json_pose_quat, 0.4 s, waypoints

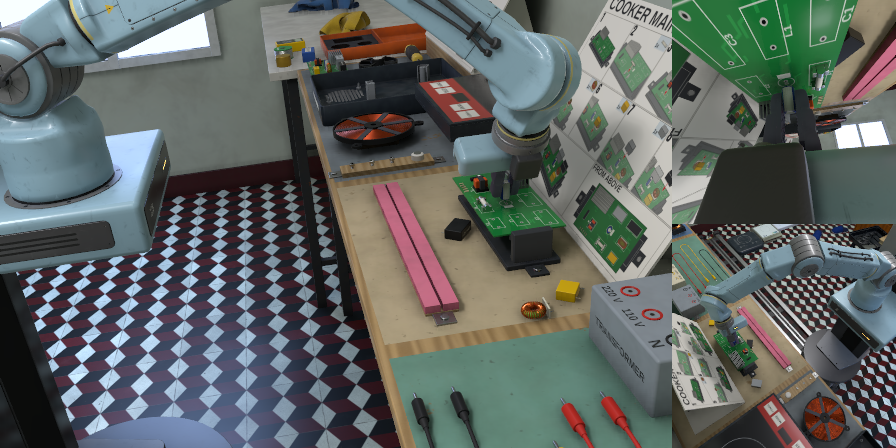R 676 -159 69, 0 43 -90, -100 1 0, 11. Camera 383 -993 469, 6 89 -45, 99 -12 -10
{"arm": {"position": [0.676, -0.159, 0.069], "rotation": [0.155, -0.686, 0.694, 0.154], "gripper": 0.011}}

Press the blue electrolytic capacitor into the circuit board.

{"arm": {"position": [0.677, -0.162, 0.066], "gripper": 0.000}}
